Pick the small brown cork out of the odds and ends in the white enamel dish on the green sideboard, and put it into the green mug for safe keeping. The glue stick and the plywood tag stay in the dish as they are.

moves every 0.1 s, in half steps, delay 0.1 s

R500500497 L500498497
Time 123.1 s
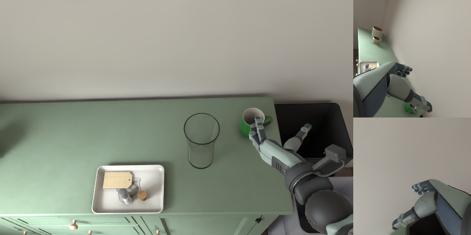C559 R666680345414499551551506586080t513490603i518589604m503590605r489590602e740635282 L547643327535524590593478470080t513510603i518411604m503411605r489410602e612608259

R500502497 L500502497
R500512497e499514501 L500512497e500514503
R500526497e500528500 L500528497e500530503
R501540499e500542500 L500540497e500542503
R501548499e499552507 L500548497e499544504
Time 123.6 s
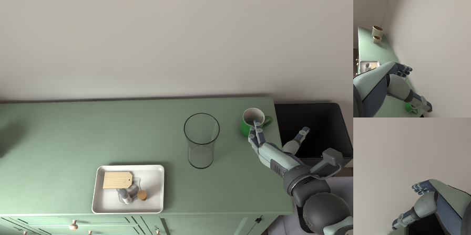C559 R666684345414499551551506586080t513490603i518589604m503590605r489590602e740638283 L547647327535524590593478470080t513510603i518411604m503411605r489410602e612611259

R500552497e501558511 L500552497e496544504
R500546497e499552507 L500546497e497542503
R500542497e500546503 L500542497e500542503
R500540497e499542501 L500540497e500542503
R500538497e499540499 L500538497e501542501
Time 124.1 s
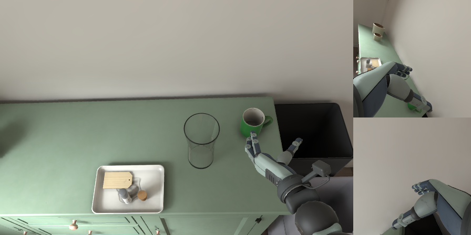C559 R666696346414499551551506586080t513490603i518589604m503590605r489590602e740651284 L547659327535524590593478470080t513510603i518411604m503411605r489410602e612622259

R500538497e499540499 L500538497e501542501
R500540497e497542500 L500538497e501544501
R500544497e499544501 L500542497e500544503
R500544497e499544501 L500542497e500544503
R500540497e500542500 L500542497e500544503
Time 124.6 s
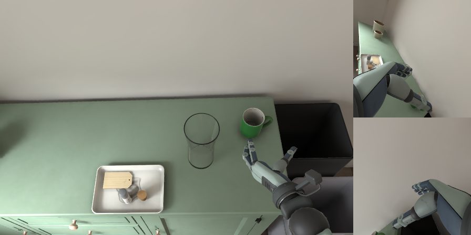C559 R666707346414499551551506586080t513490603i518589604m503590605r489590602e740662284 L547670327535524590593478470080t513510603i518411604m503411605r489410602e612633259

R500538497e499538499 L500538497e501542501
R500536497e500538497 L500536497e501542501
R500532497e498528490 L500530497e503542500
R500520497e498516490 L499518499e503532500
Re497506494 L500506497
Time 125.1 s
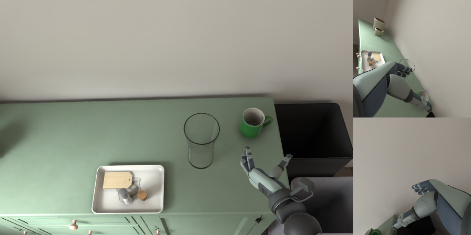C559 R666717346414499551551507586080t513490603i518589604m503590605r489590602e740672282 L547680327535524590593478470080t513510603i518411604m503411605r489410602e612645259

L500500497
hold
R501500499
hold
hold
Lr500504501
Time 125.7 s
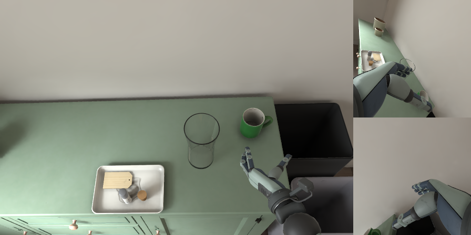C559 R666717345414499551551506586080t513490603i518589604m503590605r489590602e740672282 L547680327535524590593478470080t513510603i518411604m503411605r489410602e612645259

Li501500500m501500500r500524499
Li502500500r501551481
Lm502500500r502551460
Lr503531456
hold
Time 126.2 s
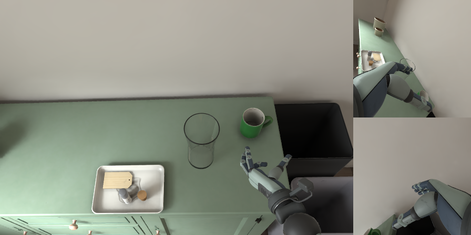C559 R666717345414499551551506586080t513490603i518589604m503590605r489590602e740672282 L547680327535524590593478470080t513510603i519411604m505411605r491464576e612645259

hold
Lr500500496
L494502497500498500500t500497501i500505501m500503500
L478512494496490502500t500494501i500509501m500506500
L457522491492480500500t500491501i500511501m500509500
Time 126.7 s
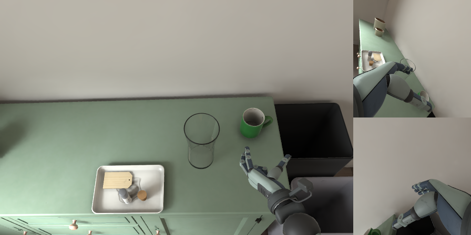C559 R666717345414499551551506586080t513490603i518589604m503590605r489590602e740672282 L546681327534525591593478471080t513509604i520414605m505412605r492466556e612645259

L440532491487474499500t500490501i500511500m500511500
L430538490484470499500t500489500i500510500m500511500
L424540488483466501500t500490500i500504500m500507500
L426540486483466501500t500497500i500503500m500505500
L427540488483466501500t500497500m500504500e494532557
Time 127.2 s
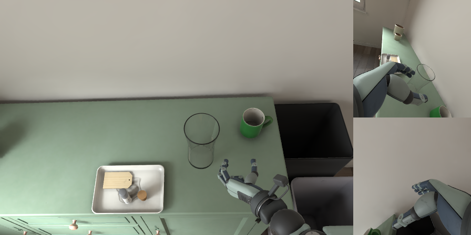C559 R666717345414499551551506586080t513490603i518589604m503590605r489590602e740672282 L528690325511537592597476498055t513494605i520428605m505426605r492466556e611649267

L427542488483466501500t500496500i500503500m500502500
L429542489485466502500t500501500i501500500
L429544489485466502500t500499500i501500500m500501500
L429546489483466501500i500499500
L430546490483466501500
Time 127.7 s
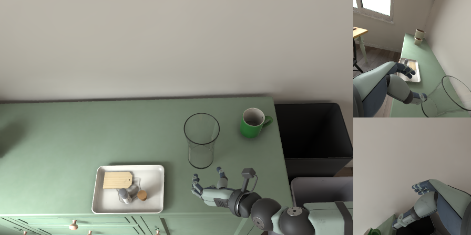C559 R666717345414499551551506586080t513490603i518589604m503590605r489590602e740672282 L509702322483550585593479531051t513493605i520429605m505429605r492466556e607657280

L433548490483466501500
L434550492483466501500e468554552
L436552493483468501500e464558551
L435556495485468502500
L436558496485466502500i500501500
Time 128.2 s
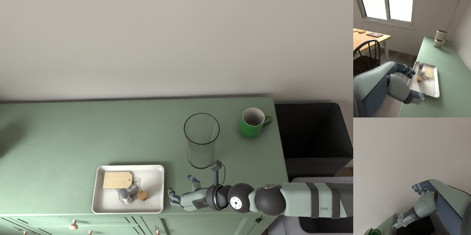C559 R666717345414499551551506586080t513490603i518589604m503590605r489590602e740672282 L490716320460562568580486559051t513493605i520429605m505429605r492466556e599669293

L440560497483466501500
L445562498483466501500
L448562501485468502500
L456558503487474502500
L468550503492482500500
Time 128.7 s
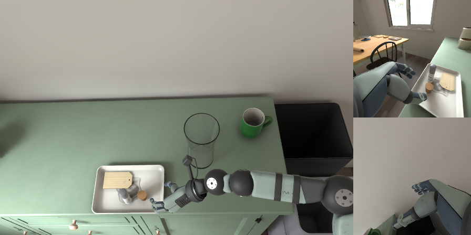C559 R666717346414499551551506586080t513490603i518589604m503590605r489590602e740672282 L474732320443570544559497581050t513493605i520430605m505429605r492466556e586684301

L477538501
L486524498
L494512497500500500500
L499504499
hold
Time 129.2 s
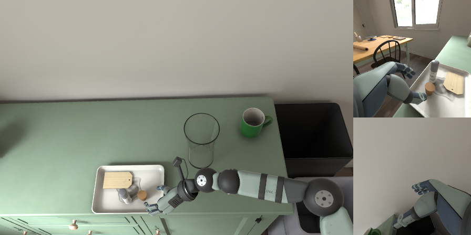C559 R666717345414499551551506586080t513490603i518589604m503590605r489590602e740672282 L469740320441571538554500584050t513493605i520430605m505429605r492466556e579692302

hold
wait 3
L503494497
L504494496
hold
hold
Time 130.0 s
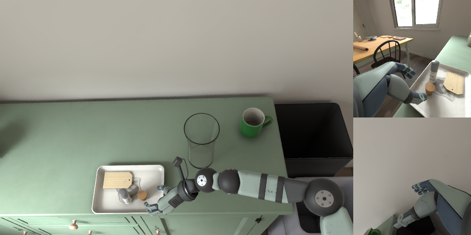C559 R666717345414499551551506586080t513490603i518589604m503590605r489590602e740672282 L470740320441571538554500584050t513493605i520430605m505429605r492466556e579692302

hold
L485512508500494500500
L468528514500488500500
L456550519500482500500
L456560519500480500500
L467552513
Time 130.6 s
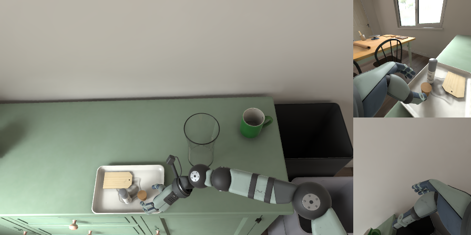C559 R666717345414499551551506586080t513490603i518589604m503590605r489590602e740672282 L464746323438571533547500588050t513493605i520430605m505429605r492466556e571697301

L480536507t500499500i500501500m500502500
L492522503501500501500t500496500i500505500m500505500
L497512500m500505500
Lt500496500i500505500m500505500
L500500500500500500500t500496500i500505500m500505500
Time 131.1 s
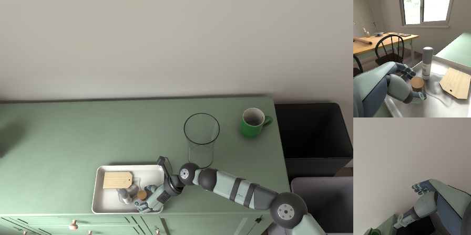C559 R666717345414499551551506586080t513490603i518589604m503590605r489590602e740672282 L458756325436571530542500591044t513490605i520433606m505433605r492466556e561707298

L501498499t500496500i500505500m500505500
Lt500496500i500505500m500505500
Lt500496500i500506500m500505500
Lt500495500i500506500m500505500
Lt500495500i500506500m500505500
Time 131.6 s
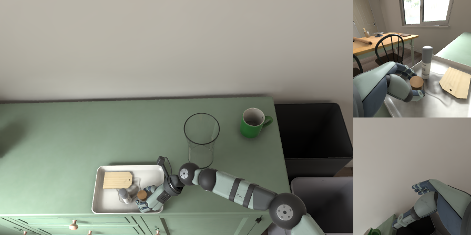C559 R666717345414499551551506586080t513490603i518589604m503590605r489590602e740672282 L458756325436571530542500591030t513484605i520441606m505441605r492466556e561707298

Lt500495500i500506500m500505500
Lt500499500i500502500m500505500
Lm500505500
L503494497t500494499i500504499m500501499
L503480497t500487497i499506498m500503498r500500498
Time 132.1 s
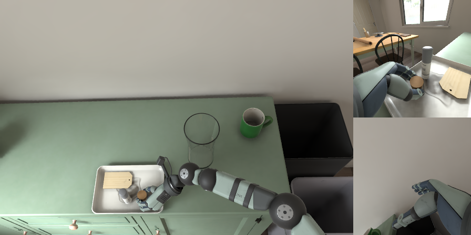C559 R666717345414499551551506586080t513490603i518589604m503590605r489590602e740672282 L458756325436571530542500591024t513483605i520445606m505446606r492466556e561707298

L504460498t501486497i499507498
L508436497500504500500m500504498r500500497
L513416495500508500500m500505498
L515400495500520500500i499507498r500500498e536444505
L518392495499530501500t502487497r500500498e544436502
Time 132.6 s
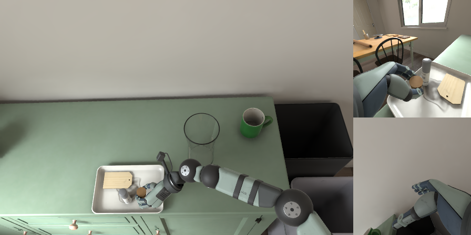C559 R666717346414499551551506586080t513490603i518589604m503590605r489590602e740672282 L459744325437571531544500590022t512481605i520446606m505446605r492466553e564699299

L522390493497534500500r500500498e545430495
L527390495499536499500t502486497i499508498m500506498r500500498e539428487
L532392497499536499500r500500498
L537394498500536500500r500500498
L545398501499536501500m499506498r500499498
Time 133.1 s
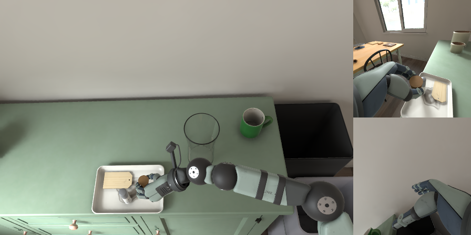C559 R666717345414499551551506586080t513490603i518589604m503590605r489590602e740672282 L465717325449572547569501573021t513480605i520446606m506446605r492466550e575681297

L551400503497536500500t502485497
L558406507499536499500r500499499
L563412511499536499500t502485496r500499499e535450467
L572420516499536499500t502484496i498509497e538458470
L580432522499536499500m500507497r500499499e540464471
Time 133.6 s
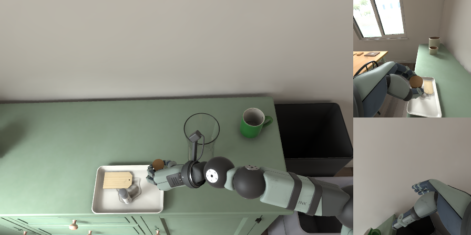C559 R666717345414499551551506586080t513490603i518589604m503590605r489590602e740672282 L481690327468573561590502544021t513480605i520446606m505446605r492465548e587663287

L589444530500538500500e546468474
L594458534500538500500e547476478
L595476541499536499500
L594492545499536499500
L592506551499536499500
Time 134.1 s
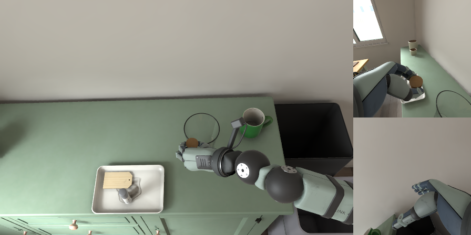C559 R666717345414499551551506586080t513490603i518589604m503590605r489590602e740672282 L503679335488573567599502516021t513480605i520446606m505446605r492464547e597657282

L589518554499536499500
L585532556499536499500
L581542557500536500500e523518516
L574550559500536500500e512522522
L567556561497536500500e504522522
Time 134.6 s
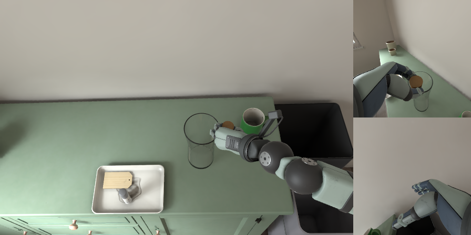C559 R666717345414499551551506586080t513490603i518589604m503590605r489590602e740672282 L526685350510574567599502483021t513480605i520446606m505446605r492464547e606658282

L561562561499536499500e494522524
L555566561499536499500e487526529
L550570561499536499500
L545574563500536500500
L540578563500536500500
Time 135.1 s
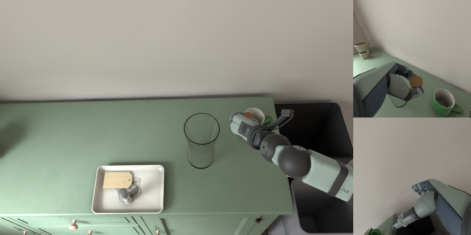C559 R666717345414499551551506586080t513490603i518589604m503590605r489590602e740672282 L543702367531575558588501453021t513480605i520446606m505446605r492464547e605664288

L534578561500536500500
L527570554499530499500t500484496m500506498
L521560546499522499500
L514542532500512500500
L509528519
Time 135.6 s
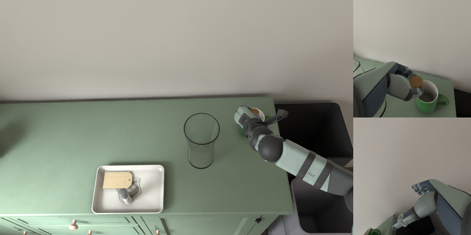C559 R666717346414499551551506586080t513490603i518589604m503590605r489590602e740672282 L552721382546576546571500430021t512480605i520446606m505446605r492464547e594674296

L505514510
L503506503
hold
hold
hold
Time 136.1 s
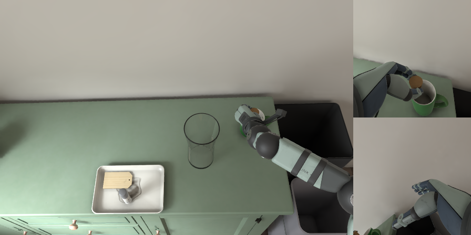C559 R666717345414499551551506586080t513490603i518589604m503590605r489590602e740672282 L553726385547576546570500429021t512480605i520446606m505446605r492464547e593677298

hold
L506506505496500504500t503485496
L512518514492500509500e512524514
L515532519487500515500
L514540518485500516500
L512536511488500513500
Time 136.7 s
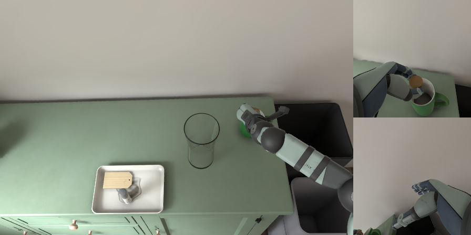C559 R666717346414499551551506586080t513490603i518589604m503590605r489590602e740672282 L555731388541582540570500428021t513480605i520446606m505446605r492464547e595680300

L506530503493500507500t501488497i499507498m500505498
L501518499497500503500t500496499i500502499m500502499
L500512497t500501500i500499500m500499500
hold
L500502497i500499500m500499500
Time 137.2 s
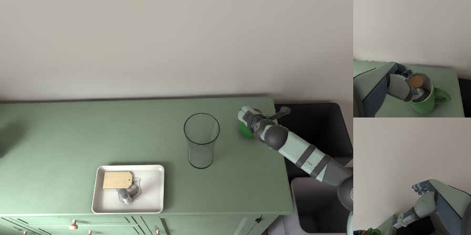C559 R666717345414499551551506586080t513490603i518589604m503590605r489590602e740672282 L556737389537586536570500428024t513482605i520445606m505445605r492464547e597684302

Lt500501500i500499500m500499500
Lt500503500i500497500m500497500
Lt500506500i500492500m500492500r500501502
Lt500504500i500493500m500493500r500501504
Lt500501500r500501504
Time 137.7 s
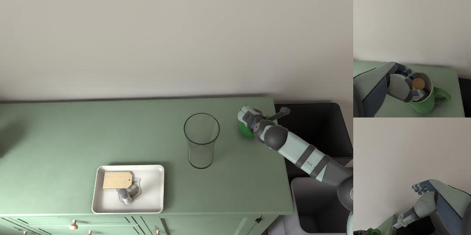C559 R666717345414499551551506586080t513490603i518589604m503590605r489590602e740672282 L556737389537586536570500428033t513486605i520440606m505440605r492465548e597685302

L501498499t500498500i500499500r500501505
Lr500501505
Lm500498500
hold
L500494497
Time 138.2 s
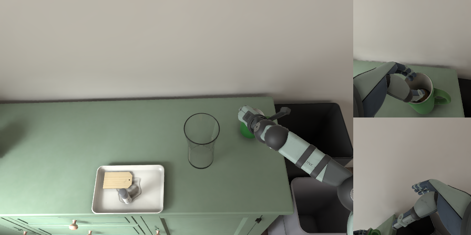C559 R666717345414499551551506586080t513490603i518589604m503590605r489590602e740672282 L556737389537586536570500428034t513485605i520437606m505438605r492466555e597685302

L498478496
L494458495501500499500t500502500i500498500m500497501
L487438491504500496500t500505500i500494500m500495500
L475424483510500492500t500508500i500491500m500492500
L460418472515500487500t500511500i500489500m500490500
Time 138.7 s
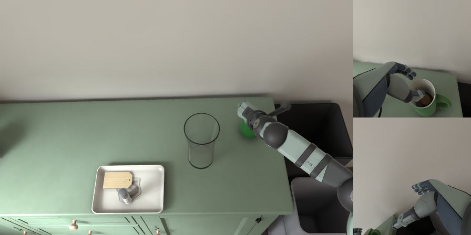C559 R666717346414499551551506586080t513490603i518589604m503590605r489590602e740672282 L554728388538584538570500429041t513487605i520434606m506433605r492466555e595681300

L449420467516500482500t500512500i500489500m500489500e444470476
L452432470516500482500t500512500i500489500m500489500
L466450477512502487500t500512500i500492500m500489500
L484474488t500511499i500489499m500489500
L497490494
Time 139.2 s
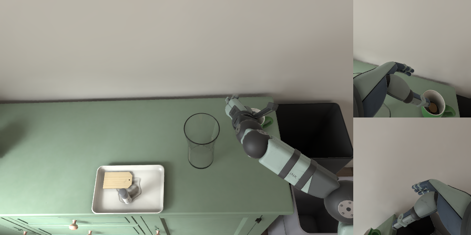C559 R666717345414499551551506586080t513490603i518589604m503590605r489590602e740672282 L543710382549573547570500428075t513505605i520418606m506417606r492466555e583673294

Lt500504499m500495500
hold
hold
L500498497
hold
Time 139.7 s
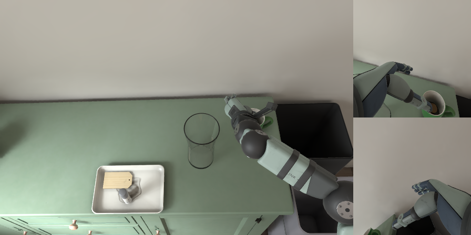C559 R666717345414499551551506586080t513490603i518589604m503590605r489590602e740672282 L544710382549573547569500428080t513511603i520411604m506410606r492466555e582672294

hold
hold
hold
hold
hold
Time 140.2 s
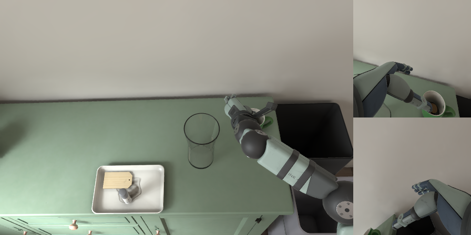C559 R666717345414499551551506586080t513490603i518589604m503590605r489590602e740672282 L543710382549573547569500428080t513511603i520411604m506410606r492466555e582672293

done
